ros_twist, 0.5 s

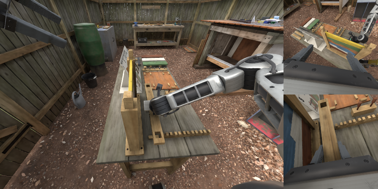R 477 -149 109, 67 -9 -73, -13 -99 0, 45. L 460 141 484, 43 -66 -62, -90 -28 -33, 110. Base. Head -11 41. Camera 123 -17 518, 74 -15 -66, -20 -98 0

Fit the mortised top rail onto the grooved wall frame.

right_twist: {linear: {x: -0.006, y: 0.005, z: 0.238}, angular: {x: 0.00, y: 0.00, z: 0.00}}
right_gripper: {position: 0.035}
left_twist: {linear: {x: 0.000, y: 0.000, z: 0.000}, angular: {x: 0.00, y: 0.00, z: 0.00}}
left_gripper: {position: 0.110}
cmd_vel: {linear: {x: 0.000, y: 0.000}, angular: {z: 0.000}}
head: {pan: 0.00, tilt: 0.00}
